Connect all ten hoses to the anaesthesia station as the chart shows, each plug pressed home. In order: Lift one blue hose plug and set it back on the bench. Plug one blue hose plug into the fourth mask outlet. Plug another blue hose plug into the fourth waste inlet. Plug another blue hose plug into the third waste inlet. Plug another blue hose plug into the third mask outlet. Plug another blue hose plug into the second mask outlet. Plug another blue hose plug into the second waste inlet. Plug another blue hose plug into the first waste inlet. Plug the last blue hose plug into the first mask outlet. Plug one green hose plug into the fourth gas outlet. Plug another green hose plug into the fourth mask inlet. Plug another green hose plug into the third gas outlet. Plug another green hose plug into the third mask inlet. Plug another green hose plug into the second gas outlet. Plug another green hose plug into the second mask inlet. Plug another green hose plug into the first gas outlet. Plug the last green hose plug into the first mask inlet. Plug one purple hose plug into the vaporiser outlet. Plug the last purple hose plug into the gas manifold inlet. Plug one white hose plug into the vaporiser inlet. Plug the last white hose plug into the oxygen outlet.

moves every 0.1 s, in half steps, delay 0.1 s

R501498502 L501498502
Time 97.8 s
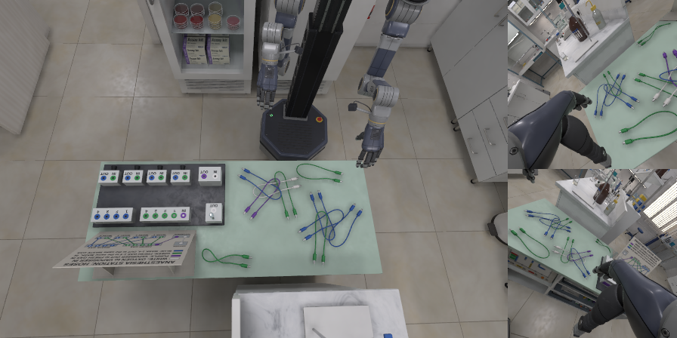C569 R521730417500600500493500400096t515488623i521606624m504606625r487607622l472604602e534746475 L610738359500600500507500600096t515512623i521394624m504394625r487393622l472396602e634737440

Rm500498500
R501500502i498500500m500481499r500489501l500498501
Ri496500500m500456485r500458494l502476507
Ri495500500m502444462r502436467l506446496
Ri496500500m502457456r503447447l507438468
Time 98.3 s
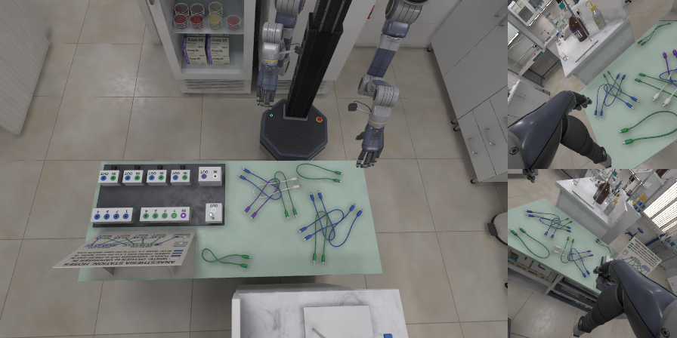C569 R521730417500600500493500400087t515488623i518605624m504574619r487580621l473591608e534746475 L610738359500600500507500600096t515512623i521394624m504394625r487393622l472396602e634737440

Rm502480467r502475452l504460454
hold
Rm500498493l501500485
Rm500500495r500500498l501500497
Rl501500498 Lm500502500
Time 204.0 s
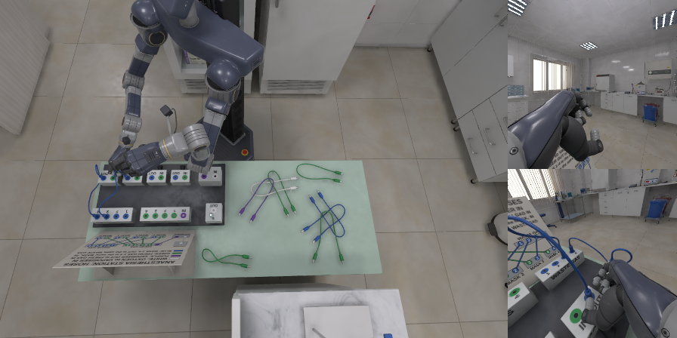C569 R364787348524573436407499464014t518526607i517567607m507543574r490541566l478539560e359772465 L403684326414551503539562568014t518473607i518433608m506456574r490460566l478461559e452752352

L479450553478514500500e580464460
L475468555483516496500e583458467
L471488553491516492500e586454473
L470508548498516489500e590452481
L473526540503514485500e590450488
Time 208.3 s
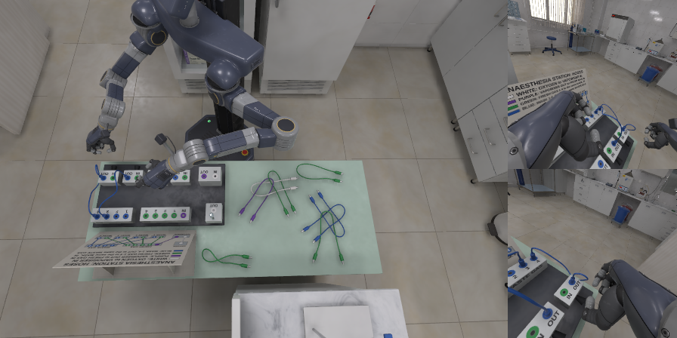C569 R349762364504595470401499484011t518528606i518565608m506543574r490540566l479539560e347753448 L408723329432564536547500589017t517475607i517431608m506456574r490460566l478461559e529701358

R467480528531514504500e481444475
R468480526531514501500e454402486
R465482530532516502500e444370494
R463482533532516502500e460370495
R462480532532516500500e479386495
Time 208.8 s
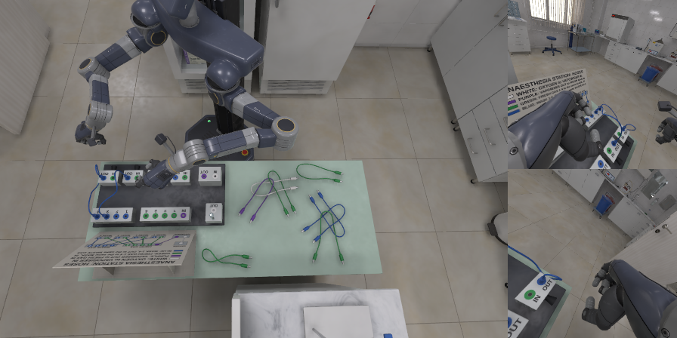C569 R339758373499600500400499499011t518528606i518565608m506543574r490540566l479539560e338731443 L408723329432564536547500589017t517475607i517431608m506456574r490460566l478461559e529701358

R465480530531516497500e494400491 L501498503
R465480530531516497500e506410487 Le497498498
R465480530531514497500e514422483
R465482530532514495500e521428483
R464482529532514495500e530436474
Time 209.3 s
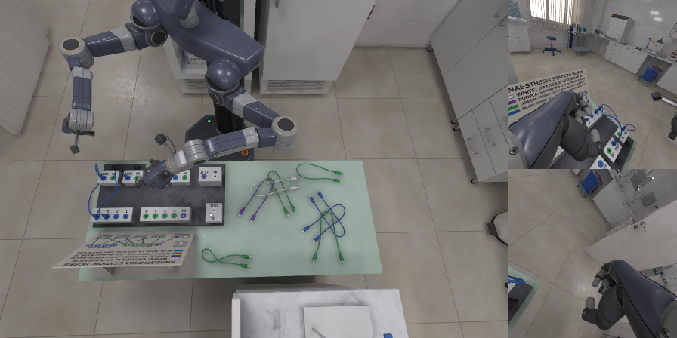C569 R330752382504595530401500514011t518528606i518565608m506543574r490540566l479539560e337704440 L408722329432564536547500589017t517475607i517431608m506456574r490460566l478461559e529701358

R464482529531516494500e535446473
R467482528529516493500e538458468
R474484524522510496500e532470474
R482488517514506497500e526480479
R492494509507504497500e516492487
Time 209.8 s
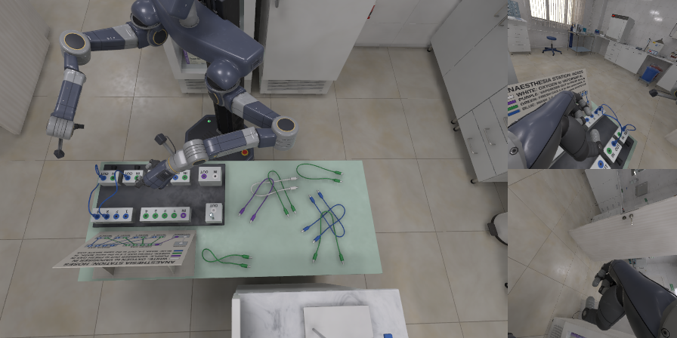C569 R321748390514584552403500526011t518528606i518565608m506543574r490540566l479539560e345690434 L408723329432564536547500589017t517475607i517431608m506456574r490460566l478461559e529701358

hold
hold
R499500504
hold
B497504503
B491512508
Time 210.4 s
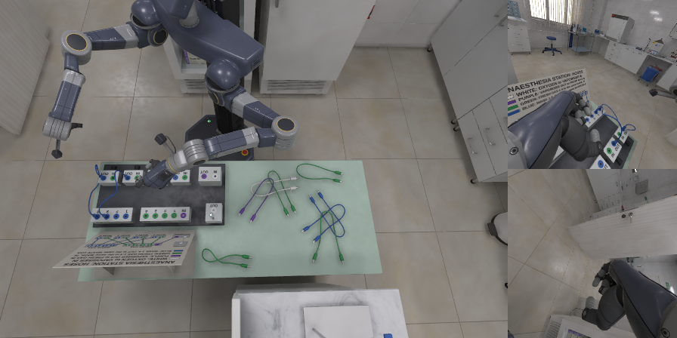C569 R321747390516583554404500527011t518528606i518565608m506543574r490540566l479539560e347688432 L408723329432564536547500588017t517475607i517431608m506456574r490460566l478461559e529701358

B485520514
B479527520
B474534525
B469540529
B465544532
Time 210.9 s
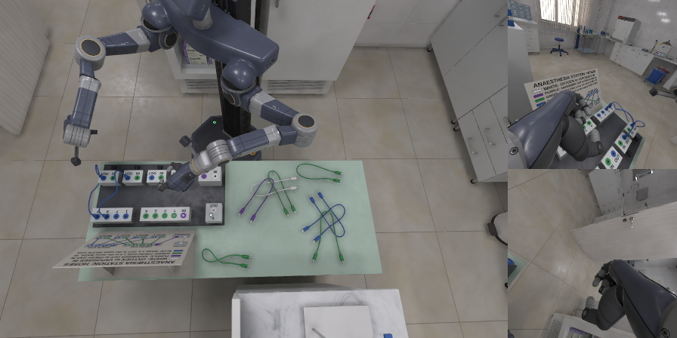C569 R340747381512583554402501521011t518528606i518565608m506543574r490540566l479539560e364688425 L431722325430565531541500591017t517475607i517431608m506456574r490460566l478461559e551701362

B462548535
B460551538
B459552539
B459551538
B460550537
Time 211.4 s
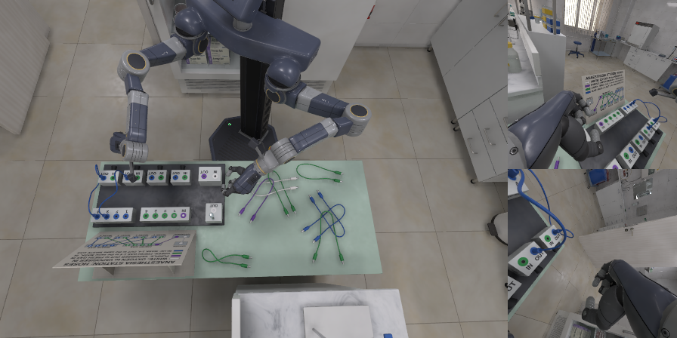C569 R387747365505583556400500508011t518528606i518565608m506543574r490540566l479539560e404688411 L485723322427564522528500596017t517475607i517431608m506456574r490460566l478461559e598701375

B462548535
B465545533
B469540529
R497500502500500500500 B473534525
B479527520
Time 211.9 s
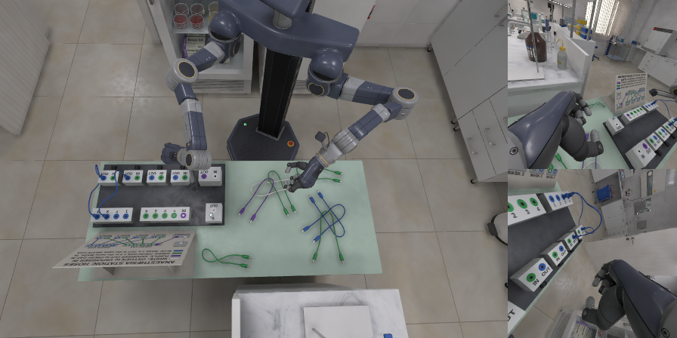C569 R433747356497583556400500495011t518528606i518565608m506543574r490540566l479539560e444688404 L536723326424564512515500599017t517475607i517431608m506456574r490460566l478461559e640700394

B485520515
B491512509
B496505504
B498506504
B497513508
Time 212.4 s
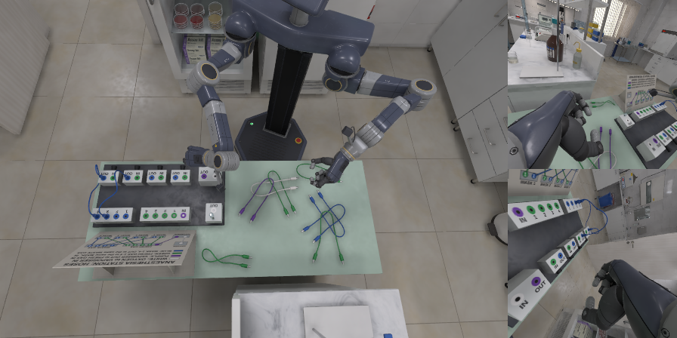C569 R450747354494583556401500489011t518528606i518565608m506543574r490540566l479539560e459689403 L554723329424564508510500599017t517475607i517431608m506456574r490460566l478461559e655700402

B494523514
B491532520
B489541525
B487547529
B485552532
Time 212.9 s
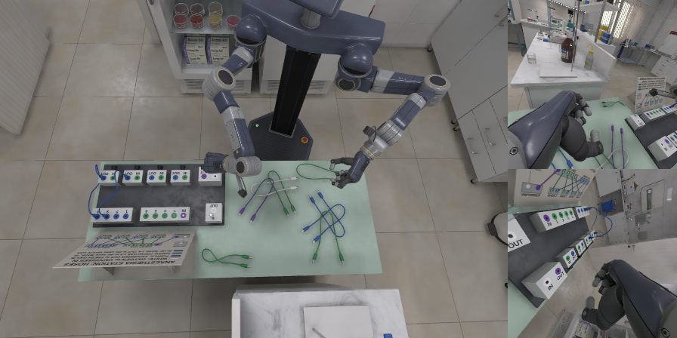C569 R472747347491583555401500483011t518528606i518565608m506543574r490540566l479539560e478688396 L577722329424564503504500600017t517475607i517431608m506456574r490460566l478461559e674701408

B483556535
B483559537
L502498504 B482560538
B482560538
B483559537
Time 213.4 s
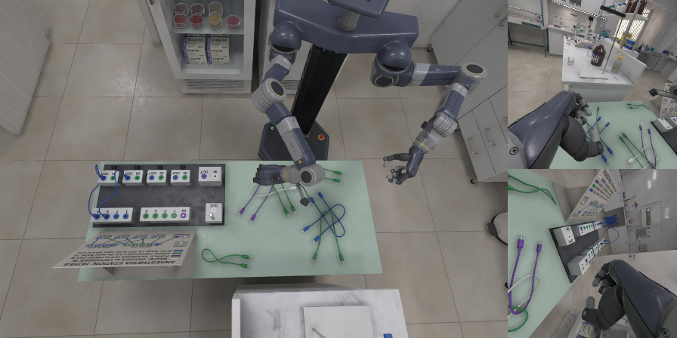C569 R522747337483583553405500470011t518528606i518565608m506543574r490540566l479539560e521688386 L629723333424564493490500600017t517475607i517431608m506456574r490460566l478461559e714701425

R497500503 B484556536
B485551533
B487546529
B489539524
B491531520
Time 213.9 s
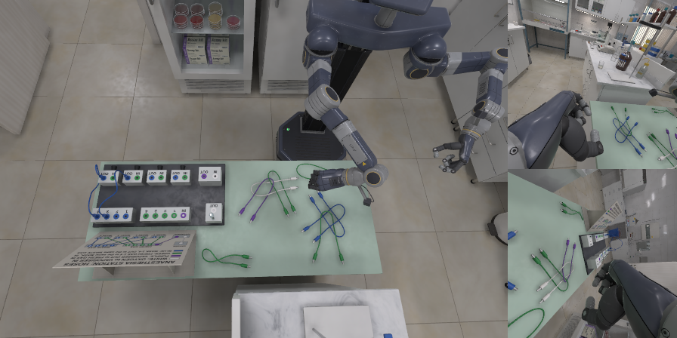C569 R571747333476583551409500458011t518528606i518565608m506543574r490540566l479539560e563688382 L677723344425564483477500597017t517475607i517431608m506456574r490460566l478461559e749700445

B494523515
B496514509
hold
hold
hold
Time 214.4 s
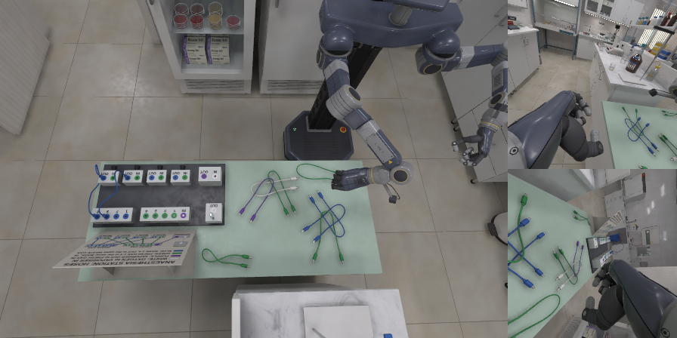C569 R589747334474583549412500453011t518528606i518565608m506543574r490540566l479539560e578688382 L694723349426564479473500596017t517475607i517431608m506456574r490460566l478461559e761700454

hold
hold
hold
hold
hold
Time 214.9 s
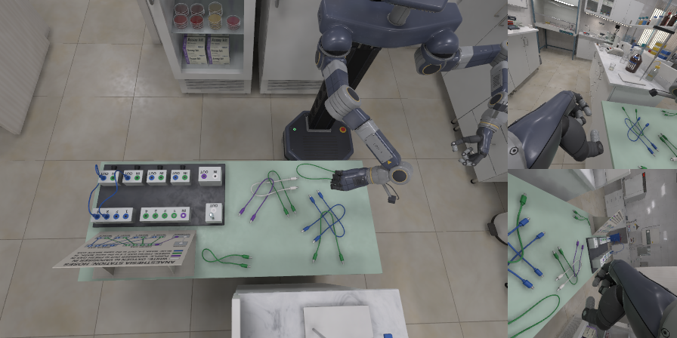C569 R589747334474583549412500453011t518528606i518565608m506543574r490540566l479539560e578688382 L694723349426564479473500596017t517475607i517431608m506456574r490460566l478461559e761701454

R497504503
R498526502
R498554502
R498582502
R498600502e510556488
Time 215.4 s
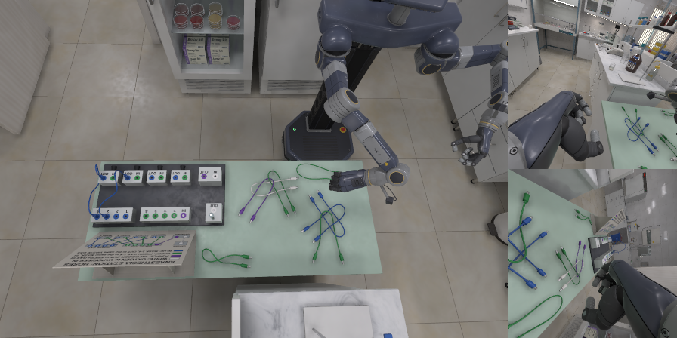C569 R588753334474583550412500453011t518528606i518565608m506543574r490540566l479539560e578692381 L694723349426564479473500596017t517475607i517431608m506456574r490460566l478461559e761701454

R498606502500498500500e513554493
R498606502 L498498502
R498606502
R498600502
R497580503
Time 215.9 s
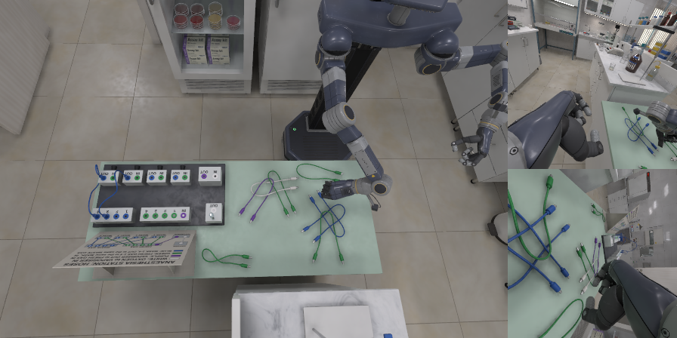C569 R588783334474583550412500453011t518528606i518565608m506543574r490540566l479539560e582709379 L694723349426564479473500596017t517475607i517431608m506456574r490460566l478461559e761701454

R498554502
R498526502
hold
hold
hold
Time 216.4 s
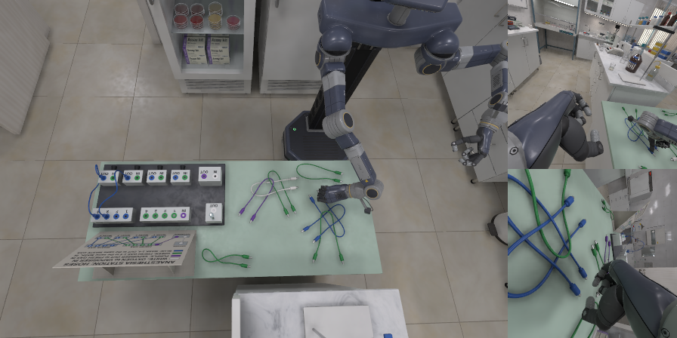C569 R588796334473583550412500453011t518528606i518565608m506543574r490540566l479539560e584718379 L694723349426564479473500596017t517475607i517431608m506456574r490460566l478461559e761701454

R500518502e513510503
R500536502500498500500e522522505
R500538502
R498532502
R498526502
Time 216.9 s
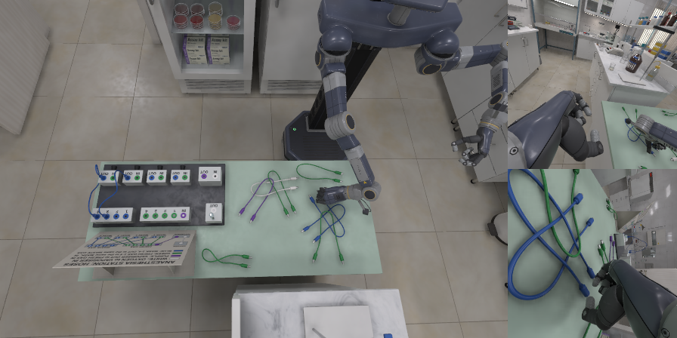C569 R589803334473583550412500452011t518528606i518565608m506543574r490540566l479539560e588722380 L694723349426564479473500596017t517475607i517431608m506456574r490460566l478461559e761701454

R498520502
R498516502
R498510502
hold
R498500502
